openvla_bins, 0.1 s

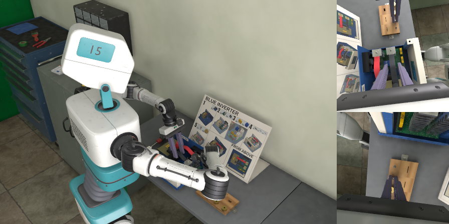R 189 384 1619, 4 82 57, 73 -42 55, 8. L 52 205 1742, 23 90 37, -73 41 -55, 35. Base. Camera 1285, -4 -82 -58

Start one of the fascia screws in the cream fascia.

128 125 126 128 128 128 0 128 128 128 128 128 128 70 128 128 128
